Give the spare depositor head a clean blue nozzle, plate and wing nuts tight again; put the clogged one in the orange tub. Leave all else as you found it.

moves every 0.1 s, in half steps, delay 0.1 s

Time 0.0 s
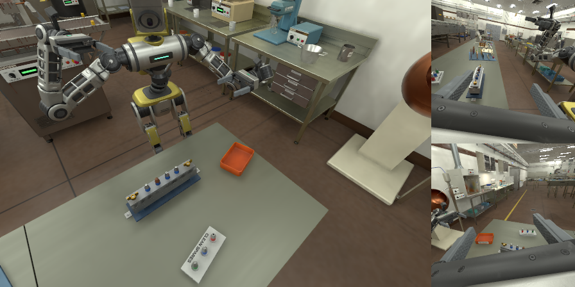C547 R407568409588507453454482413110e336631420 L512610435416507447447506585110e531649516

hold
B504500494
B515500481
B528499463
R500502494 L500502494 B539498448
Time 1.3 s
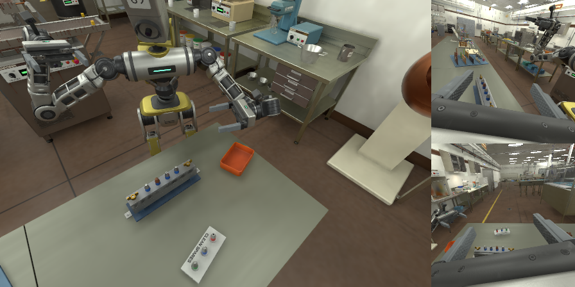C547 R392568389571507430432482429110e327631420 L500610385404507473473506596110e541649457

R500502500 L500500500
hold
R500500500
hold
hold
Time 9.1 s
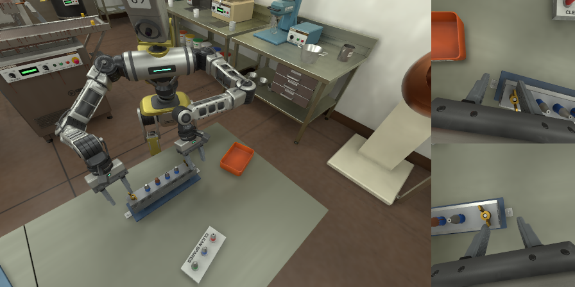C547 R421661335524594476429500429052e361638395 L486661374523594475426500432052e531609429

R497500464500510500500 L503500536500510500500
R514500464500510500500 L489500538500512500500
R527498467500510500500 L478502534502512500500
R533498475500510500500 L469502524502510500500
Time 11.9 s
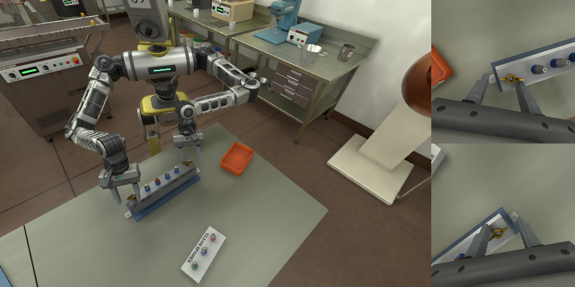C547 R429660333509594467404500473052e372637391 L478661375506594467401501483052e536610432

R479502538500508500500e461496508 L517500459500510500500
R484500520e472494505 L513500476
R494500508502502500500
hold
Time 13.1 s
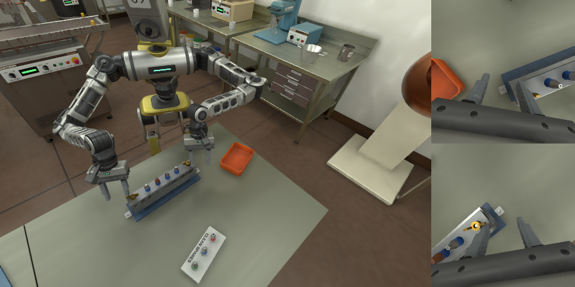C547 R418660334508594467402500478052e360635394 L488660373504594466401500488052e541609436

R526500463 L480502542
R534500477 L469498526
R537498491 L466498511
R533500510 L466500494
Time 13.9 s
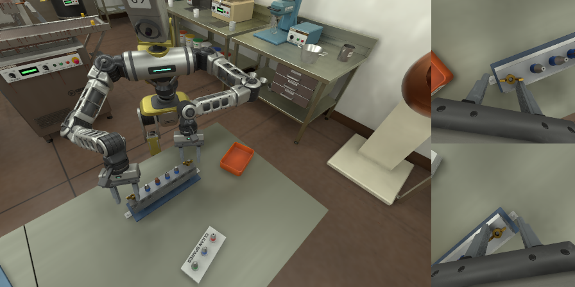C547 R428660333508594466402500478052e370634390 L478660375505594467401501488052e537609433

R474500537 L521498460
R466500521 L531500474
R463500507 L536500489
R467500490 L535500510
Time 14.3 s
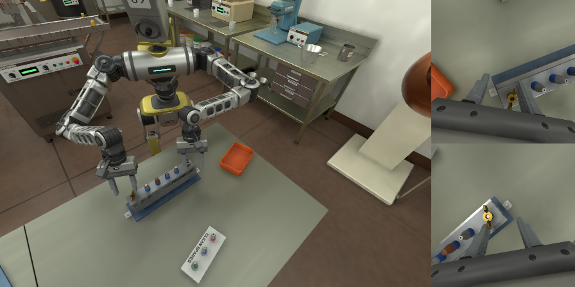C547 R423660340508594466402500478052e363636393 L483660367504594466401500488052e536609432

R472500472 L533500525
R486500458 L520502538
R499498453 L507502546
R514498457 L491502546
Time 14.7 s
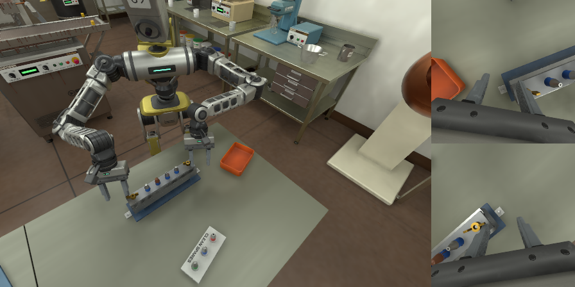C547 R418660334508594467402501478052e360635394 L488660373504594466401500488052e542609436

R526500463 L477500539
R534500479 L469500524
R538500495 L465500509
R534498512 L465500490
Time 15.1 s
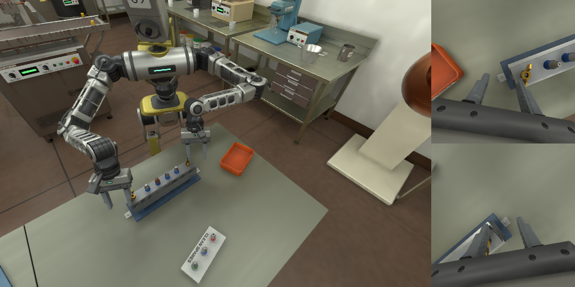C547 R424660327508594467402500478052e368633390 L484660380505594466401500488052e543609438

R528500528 L469500475
R513502542 L482500461
R499502548 L495498454e477492481
R486502545 L511498454
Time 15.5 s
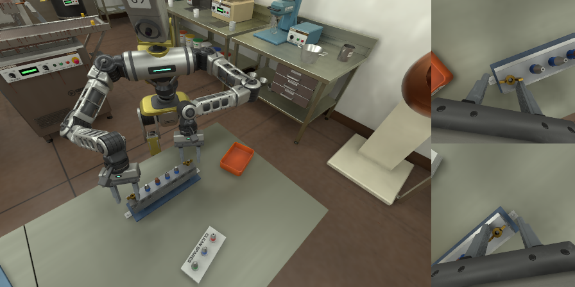C547 R428660334508594467402500478052e369634390 L478660374505594467401501488052e537610432

R476500535 L521498462
R482498519 L517500477
hold
hold
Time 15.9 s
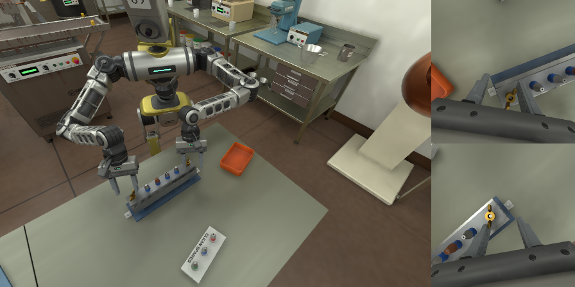C547 R425660340508594467402500478052e364636393 L481660367504594466401500488052e535609431

hold
R484500500 L516500500
R468500498 L531500501
R466500486e482502509 L534500512
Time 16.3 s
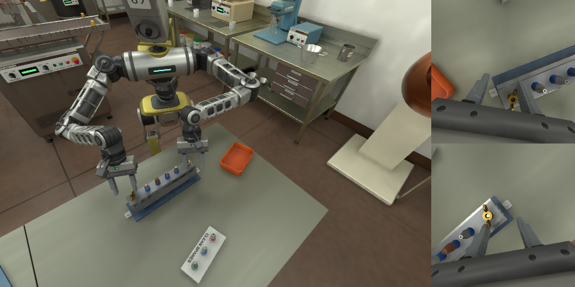C547 R423660340508594467402500478052e363636393 L483660367504594466401500488052e536609432

R474502471 L529502526
R488502460 L520502538
R501498452 L505502546
R514498457 L491502546
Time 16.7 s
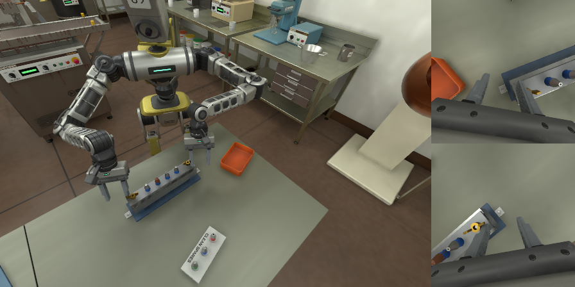C547 R418660333508594467402500478052e361635394 L488660373504594466401500488052e542609437

R527498467 L477500539
R534500481 L468500522
R536500495 L463500507
R532500513 L464500488
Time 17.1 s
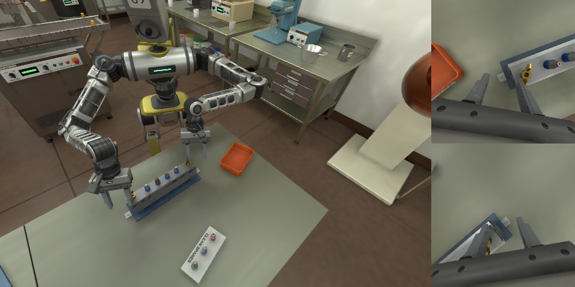C547 R424660327508594467402500478052e368633390 L483660380505594466401501488052e543609437

R528500530 L470500472
R512502540 L484500461
R499502546 L497498455
R484500543 L512498456
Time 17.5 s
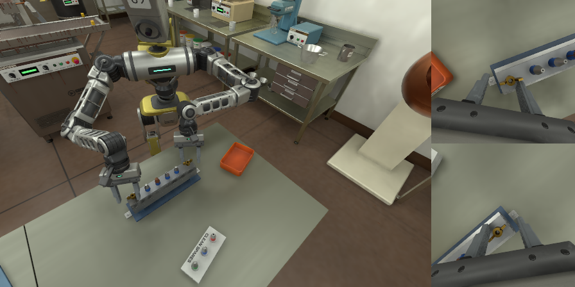C547 R428660334508594467402500478052e370635390 L478660374505594467401501488052e537609432

R476500535 L520500464
R482500519 L514500480
L504500493
hold
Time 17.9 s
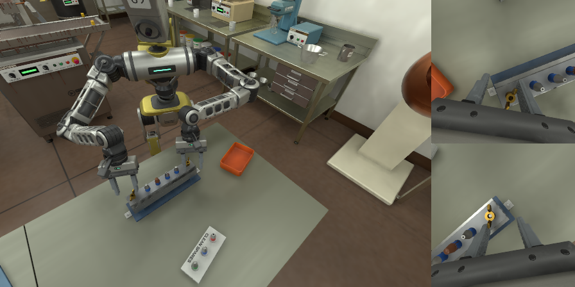C547 R425660340508594466402500478052e364636393 L481660368504594466401500488052e535609431

hold
R513498493 L488498509
R525498484 L478496518
R526500481 L477498522
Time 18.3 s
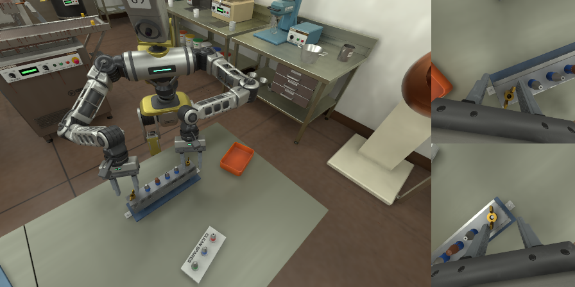C547 R427660339508594467402500478052e365636393 L479660369504594466401500488052e535609431

R522500482 L483502521
R515500486 L487502514
R508500490 L493500506
L497500503
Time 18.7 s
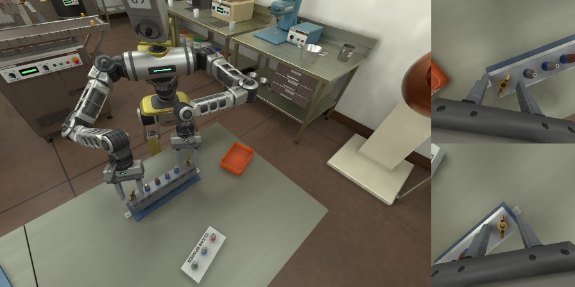C547 R431660336508594467402500478052e370635391 L476660372504594466401500488052e534609430

R502500500
hold
R500500500500500500460 L500500500500500500460
R500500500500500500460 L500500500500500500460
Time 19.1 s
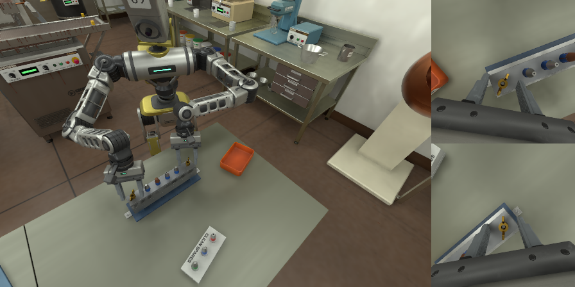C547 R431660335508594467402500478052e371635390 L475660373504594466401500488051e534609430

R500500500500500500460 L500500500500500500472
R500500500500500500490
hold
hold
R500500500500498500500 L500500500500498500500
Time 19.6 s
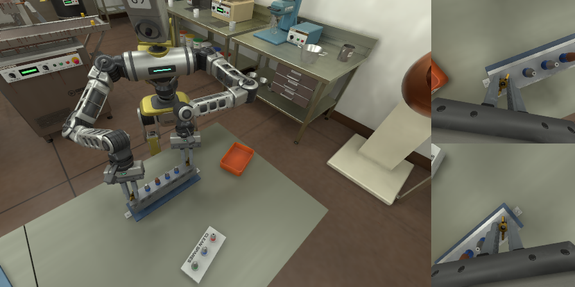C547 R431660335508594467402500478016e371635390 L475660373504594466401500488016e534609430

R500498500500484500500 L502498500500484500500
R500496500500470500500 L502496500500470500500
R500494500500464500500 L500494500500464500500
R502494500500464500500 L500494500500464500500
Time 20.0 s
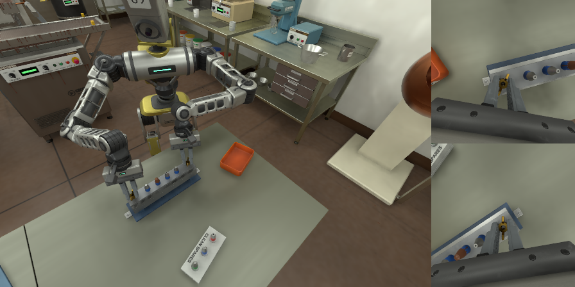C547 R431659335513594468407500463016e369634390 L476659373509594467404500473016e532609429

R500496500500478500500 L500496500500478500500
R500498500 L500498500
hold
L500500500500500500500
R500498500
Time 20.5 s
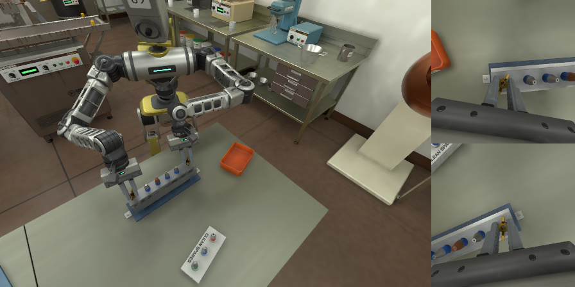C547 R431659335517594470413500451016e367633391 L476659373514594469408500460016e530609428

R499492502 L499492502e500490500
R497484505500498500500e500500500 L497484505e500484500
R489482513500496500500 L487484514
R482490525500494500500 L477490524
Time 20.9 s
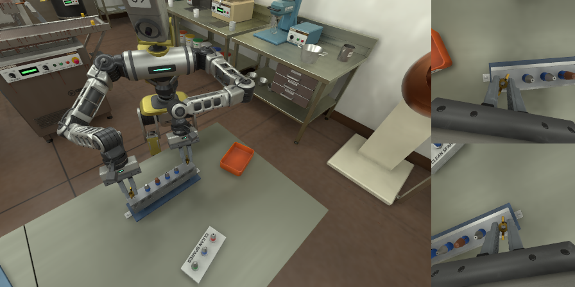C547 R431657336517594470413500450016e367633391 L475657374514594469408500460016e530607427

R472504538500492500500 L466504535500502500500
R465526548500488500500 L459526543
R463552548500488500500 L456552546
R465572548502488500500 L457570544
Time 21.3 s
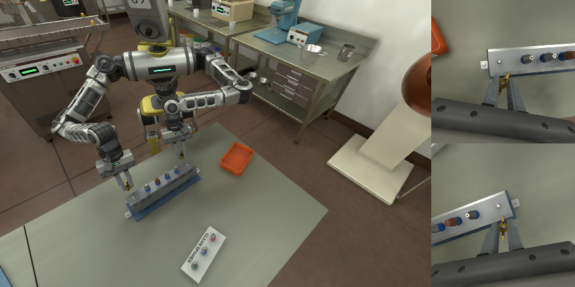C547 R424659345519594471417500444016e359635394 L467660382514594469408500461016e527608426

R469578543502490500500 L464578538500502500500
R474576535500492500500 L471576532
R480562526500494500500 L479564524
R488546517500494500500 L485546514
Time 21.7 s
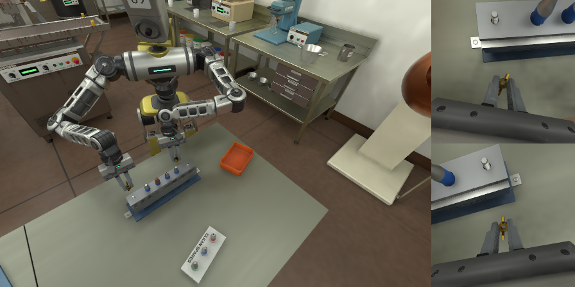C547 R418676354521594473421500439016e347640404 L460676390513594469408501462016e523617425

R494530510 L494528508
R497516505500500500518 L499514502500500500518
L500506500
R500502500
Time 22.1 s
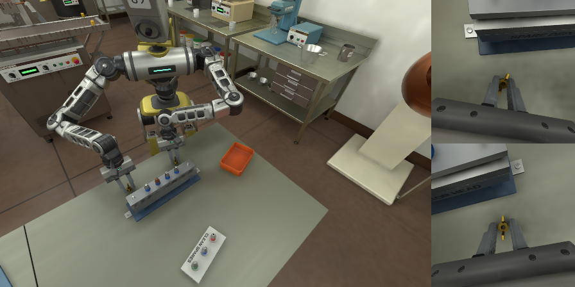C547 R417682355522594473422500437034e344642408 L459682391513594469408500462030e521621425

hold
R500500500
hold
L500500500
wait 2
R502486501 L500490500500502500500
R507468504 L500480498500504500500
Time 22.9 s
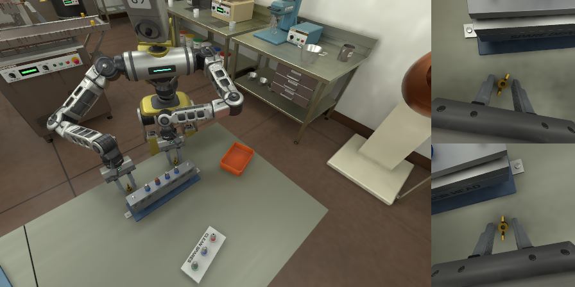C547 R417681355522594473422500437034e344642408 L459682391513594469407500462034e521621425

R514442507500498500500 L498466492500508500500
R519420510500496500497 L498454484500514500500
R523412511 L498442474500524500500
R524416513 L496436468502530500500
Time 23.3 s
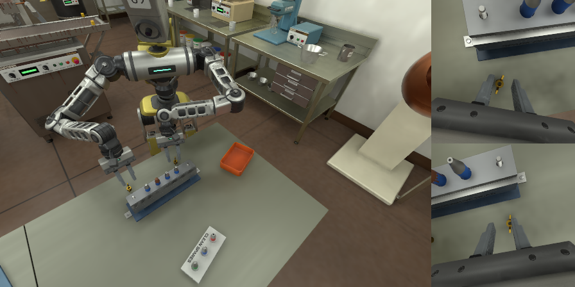C547 R420667357522594473423500436031e346639404 L458673388510594468405500470034e522617424

R519436510500498500500 L495436464502534500500
R512460505 L493440463500536500500
R507480502 L495448462500536500500
L495456462502536500530
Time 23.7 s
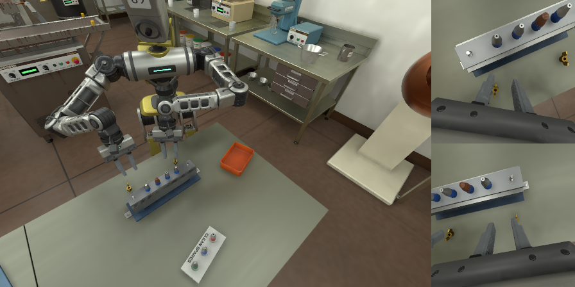C547 R424655359523594474424500435031e351635398 L457659381502594467400501496034e523609424

L495464462502538500500
L493468463500538500500
L495472464500536500500
L495474464500536500500
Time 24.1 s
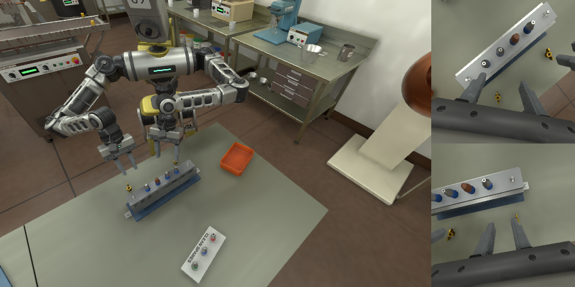C547 R424655359523594474424500435031e351635398 L456652372493595468403501524064e523605424

L495476464500538500500
L493482465500538500500
L495492464502536500500
L495500464502536500500
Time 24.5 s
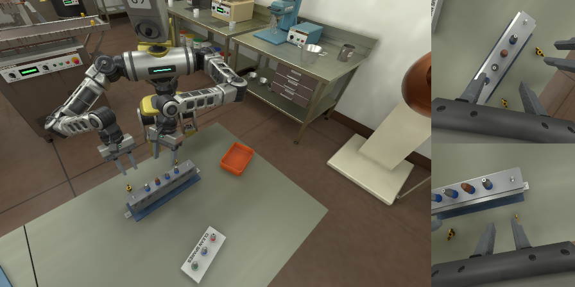C547 R424655359523594474424500435031e351635398 L454647364484595472414501550064e521604423

L496508466500536500500
L496512468500534500500
L498516474500526500500
L498518482500520500500
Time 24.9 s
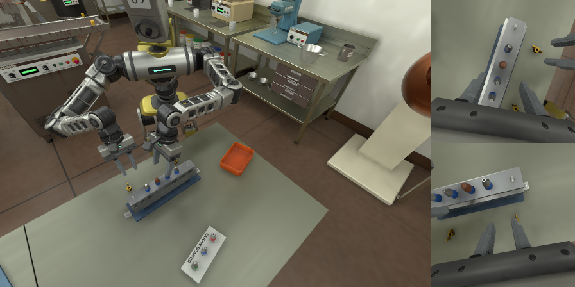C547 R424655359522594474424500435031e351635398 L454649357478595478429500571064e516605421

L499518488500512500500
L499516494500506500500
L500510498
hold
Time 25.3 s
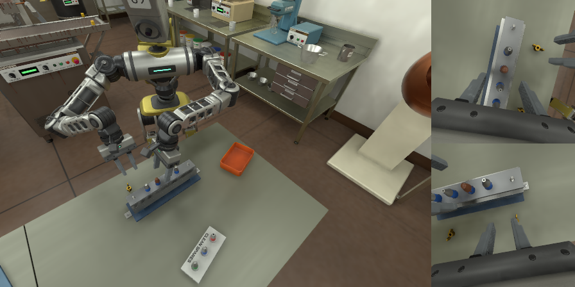C547 R424655359523594474424500435031e351635398 L453653355476595480435500576064e513607420

hold
L500508500
L500518500
L500528500
L500534500
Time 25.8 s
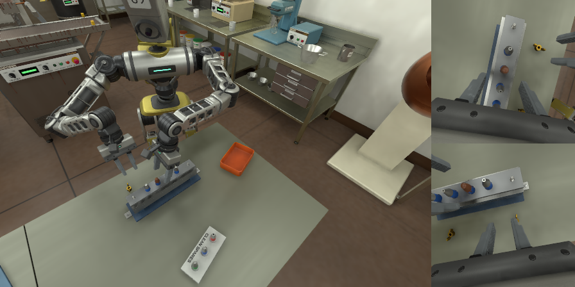C547 R424655359523594474424500435031e351635398 L453654355476595480435500576064e513608420

L500536500
L498532500
L500522500
L500510498
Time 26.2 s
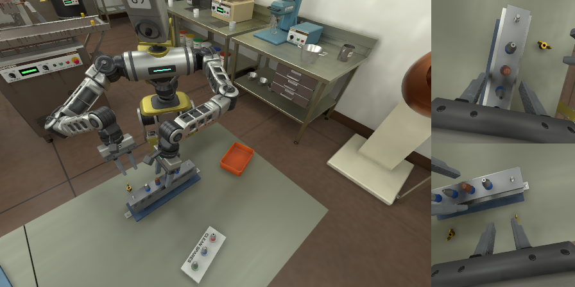C547 R424655359523594474424500435031e351635398 L453662355476595480435500576064e513612420

L500504500
hold
hold
L500500500500500500470
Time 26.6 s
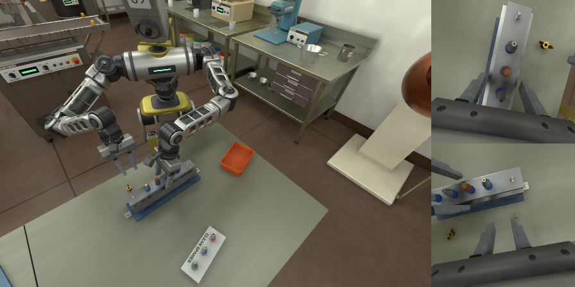C547 R424655359523594474424500435031e351635398 L453663355476595480435500576064e513613420

hold
hold
hold
hold
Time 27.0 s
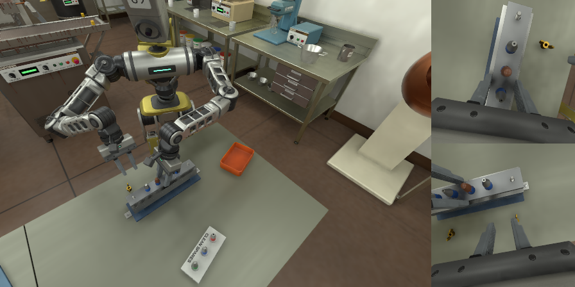C547 R424655359523594474424500435031e351635398 L453663355476595480435500576043e513613420

hold
L500490500
L500476500
L500454500
L504438499498500500500
L516428500
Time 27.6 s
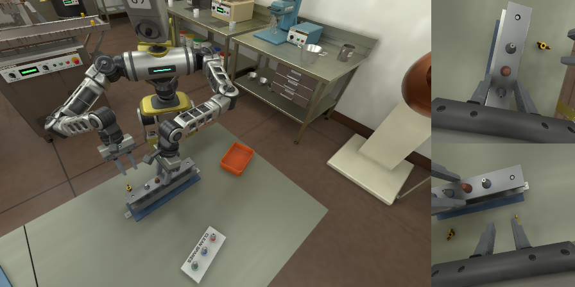C547 R424655359523594474424500435031e351635398 L453659355477595480435500576043e513610420

L533430502
L554438503
R502500500 L577450504
R514496497 L594458504
